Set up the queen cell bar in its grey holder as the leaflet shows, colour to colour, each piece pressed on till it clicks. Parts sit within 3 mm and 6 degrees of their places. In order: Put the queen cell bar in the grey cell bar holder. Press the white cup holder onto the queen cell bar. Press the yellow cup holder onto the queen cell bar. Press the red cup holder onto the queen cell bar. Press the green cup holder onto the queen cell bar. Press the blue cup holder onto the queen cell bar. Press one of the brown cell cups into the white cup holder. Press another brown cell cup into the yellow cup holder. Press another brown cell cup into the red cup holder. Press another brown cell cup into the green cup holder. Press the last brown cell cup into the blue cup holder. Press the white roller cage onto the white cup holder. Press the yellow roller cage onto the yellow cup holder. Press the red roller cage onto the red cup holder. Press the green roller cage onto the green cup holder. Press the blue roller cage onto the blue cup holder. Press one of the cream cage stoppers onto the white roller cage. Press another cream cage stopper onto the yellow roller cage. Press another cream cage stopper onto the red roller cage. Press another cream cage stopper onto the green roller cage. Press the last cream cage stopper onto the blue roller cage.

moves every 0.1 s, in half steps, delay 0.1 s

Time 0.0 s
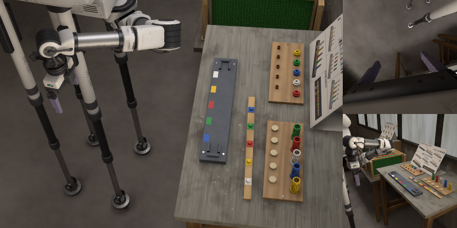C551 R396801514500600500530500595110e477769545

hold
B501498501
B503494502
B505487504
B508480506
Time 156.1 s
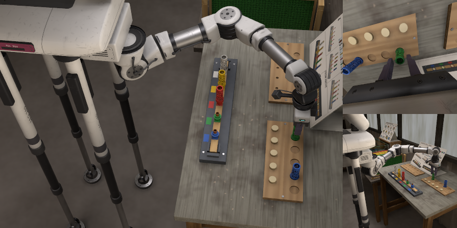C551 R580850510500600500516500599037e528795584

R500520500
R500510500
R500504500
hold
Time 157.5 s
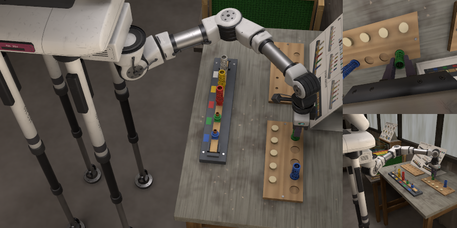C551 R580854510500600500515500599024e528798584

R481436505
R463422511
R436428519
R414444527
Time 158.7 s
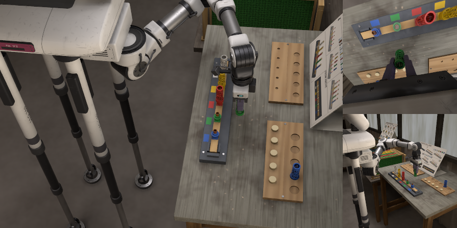C551 R531834525501600500516499599024e511782612

R428512521
R454514513
R477510506
R491504502
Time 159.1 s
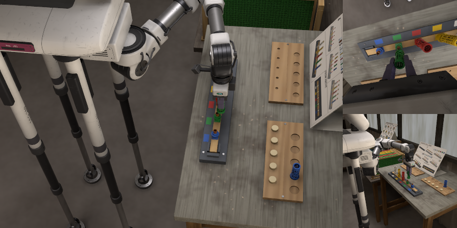C551 R517837530500600501516499599024e505782619

hold
R500502500
hold
hold
hold
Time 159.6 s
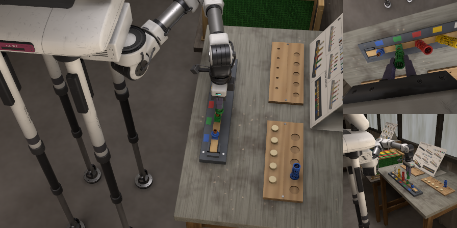C551 R517837530500600500516500599024e505783619

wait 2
R496502501
R490506500
R490510500
R496512501
R498514501
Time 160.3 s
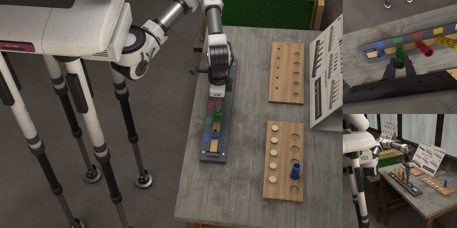C551 R515838530500600500516500599024e505783619

R498514501
R500514500
R500512500e500500500
R499512498e500498500
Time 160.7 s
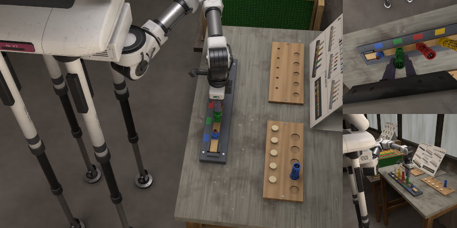C551 R515841530500600500515500599024e505784620

R500510500
R500510500
R500512500
R500516500
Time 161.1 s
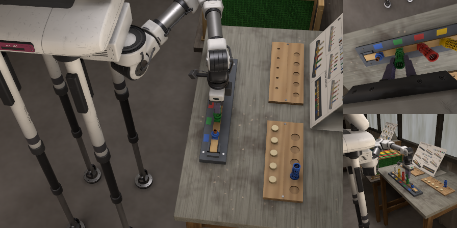C551 R515843530500600500515500599024e505784619

R500520500
R500526500
R500528500
hold
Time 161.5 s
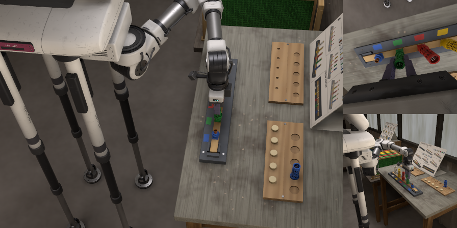C551 R515845530500600501516499599023e506785619

hold
R503506500
R502500499
R502496499
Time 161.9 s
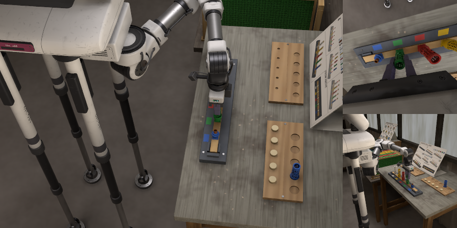C551 R515845530500600501516500599024e506785619

R502492499
R503492500499500498500
hold
hold
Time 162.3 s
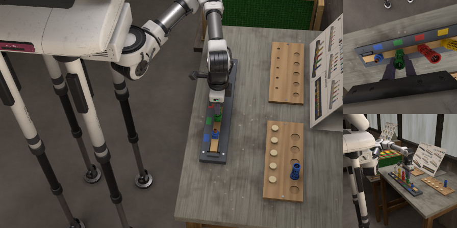C551 R515844530499600500516500599024e505785620

hold
hold
R500504500
R500506500499500498513
R500506500
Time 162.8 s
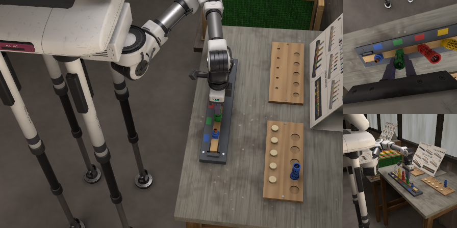C551 R515844530500600500516500599024e505785620

hold
R500500500502500499500
R500500500
hold
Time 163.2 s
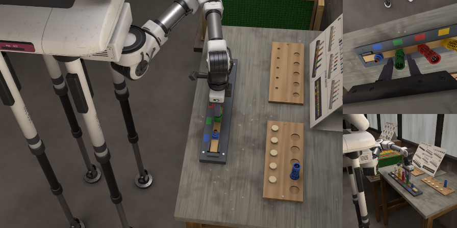C551 R515845530500600500515500599037e505785620

hold
hold
R500486500
R500470500
R502456499
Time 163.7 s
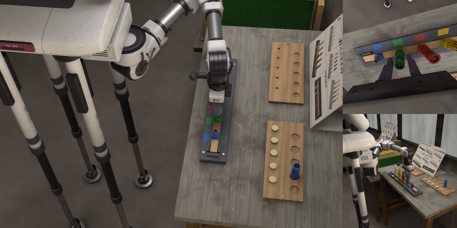C551 R515844530500600500516500599037e505785620

R508450494
R524458479
R540472461
R558486442
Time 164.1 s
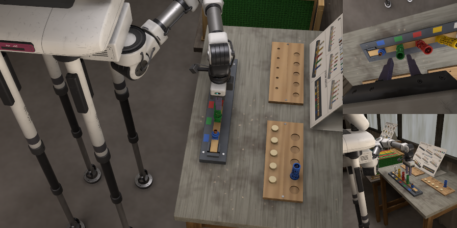C551 R517834528500600500516500599037e506781617

R571492432
R577496427
R577498427
R577500427e540498421
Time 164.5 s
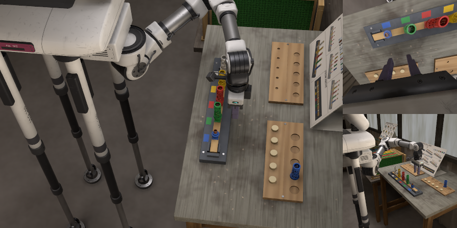C551 R531832514500600500516500599037e515780603

R577500427
R576502425
R576504425
R577504427
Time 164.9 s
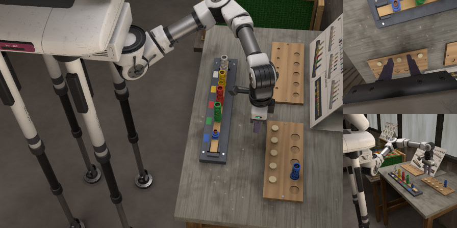C551 R548832497500600500516500599037e525781581

R577506427
R577512427
R576520428
R567536437
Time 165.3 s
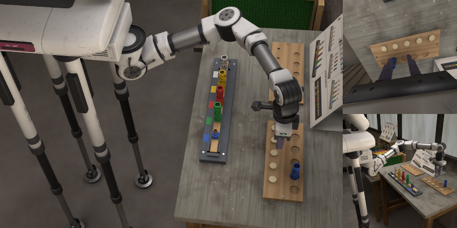C551 R564833481499600500516500599037e529785561

R553546448
R535546467
R518536484
R505524496
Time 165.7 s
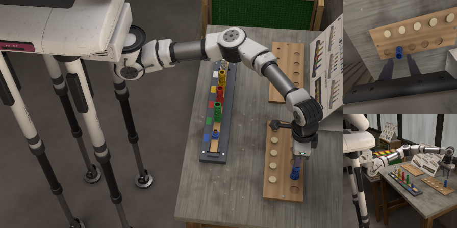C551 R573840472499600500516500599037e529790550

R503510500
hold
R500500500
hold
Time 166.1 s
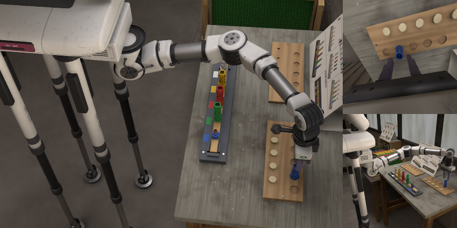C551 R574844472500600500516500599037e530792550

hold
hold
R499512498
R496524498
R497534500
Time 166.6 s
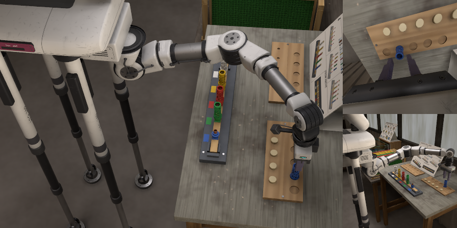C551 R574844472500600500516500599037e530792550

R500536500
R500534500
R500528500
R500520500
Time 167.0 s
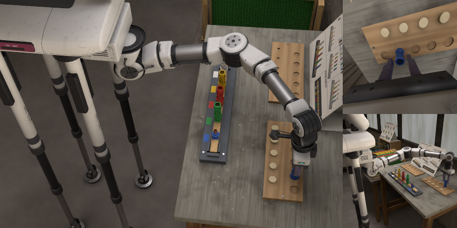C551 R574851472500600500515500599037e531795551

R500512500
hold
hold
R500500500500500500477
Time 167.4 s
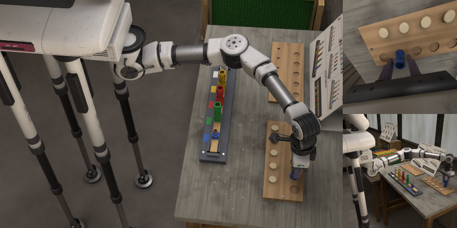C551 R574854472500600500515500599037e531797551

hold
hold
hold
hold
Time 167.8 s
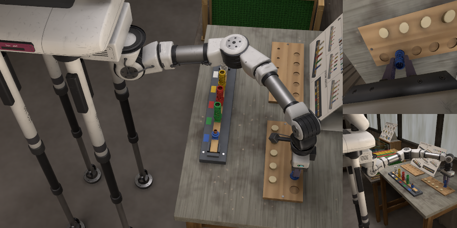C551 R574854472500600500515500599024e531797551

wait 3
R500484500
R497466502
R486442508
R472428517
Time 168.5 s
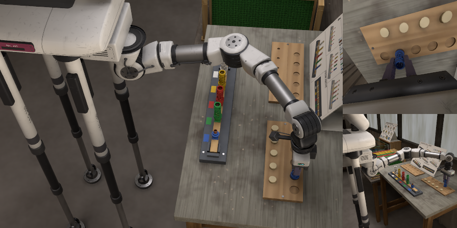C551 R574851472500600500515500599024e531795551

R453428531
R433442545
R419462553
R412476556
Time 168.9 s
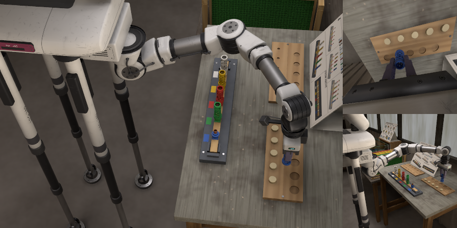C551 R562836479501600500516500599024e528785565

R409488559e480472579
R409496559
R409500559
R408500557
